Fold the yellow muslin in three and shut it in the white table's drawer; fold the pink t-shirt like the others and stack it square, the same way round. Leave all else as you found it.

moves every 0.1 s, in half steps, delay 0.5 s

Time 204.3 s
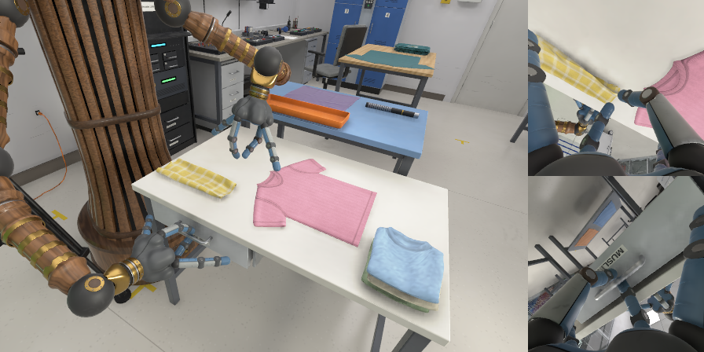C534 R452652386548526584513403523002t500491679i646500658m500512679r354500658e338594381 L486609436476594476565534567017t500518679i646500657m500482679r354500657e511572553

Rt500523484i492500506m501471477r508500506
Ri492500506r508500505
Ri492500505r508500505
Ri492500505r508500505
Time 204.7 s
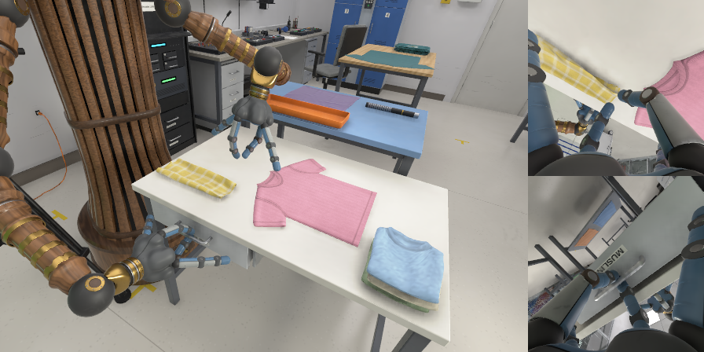C534 R452652387547526584513403523000t500495677i644500660m500507677r357500660e338595382 L486609436476594476565534567017t500518679i646500657m500482679r354500657e511572553

Ri493500504r508500505
Ri492500504r508500504
Rt500517488i491500505m501478483r509500504
Rt500511492i491500504m501486490r509500504
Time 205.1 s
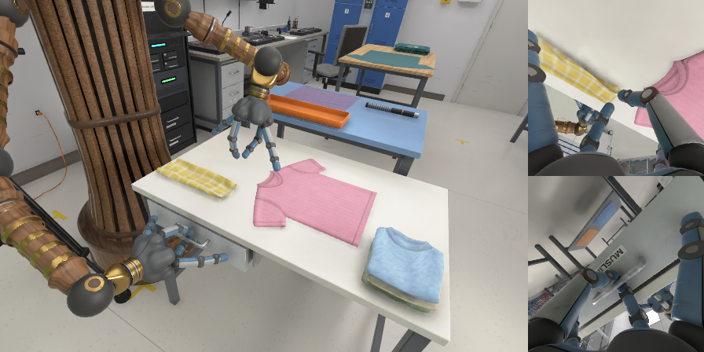C534 R452652386548526584513403523000t500493677i634500667m499505675r368500668e338594381 L486609436476594476565534567017t500518679i646500657m500482679r354500657e511572553

Rt500504496i491500504m501495496r509500504
Rt500498500i491500504m501504501r508500503
Rt500499502i530500480m500504504r468500480
R498498498t500499501i533500479m500504503
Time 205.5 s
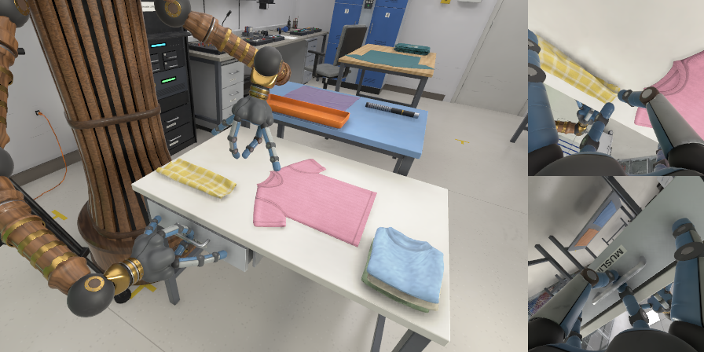C534 R452652386548526584513403523000t500493677i624500673m499505675r377500673e338594381 L486609436476594476565534567017t500518679i646500657m500482679r354500657e511572553

R495498495t500501501
R493498491498500500500t500501500m500501501r492500493
R488498487496500503500t500508495i499500501m500489493r501500501
R486496484496500503500t500517488i492500506m500475482r507500506
